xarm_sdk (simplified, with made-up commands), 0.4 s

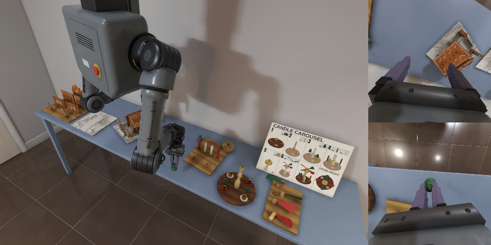R 175 -171 887, -15 -9 -98, -51 86 0, 17. L 310 205 1040, 0 0 -100, -48 88 0, 94. Base. Camera -362 -747 1755, 58 56 -59, 71 -70 4
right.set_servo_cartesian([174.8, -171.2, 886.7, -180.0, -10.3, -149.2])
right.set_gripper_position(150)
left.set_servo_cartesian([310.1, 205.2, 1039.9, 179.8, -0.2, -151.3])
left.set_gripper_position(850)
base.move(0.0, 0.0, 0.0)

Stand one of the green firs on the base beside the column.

right.set_servo_cartesian([157.7, -255.8, 905.8, -180.2, -10.2, -155.3])
right.set_gripper_position(4)
left.set_servo_cartesian([310.1, 205.4, 1039.8, 179.8, -0.2, -151.3])
base.move(0.1, 0.1, 0.0)
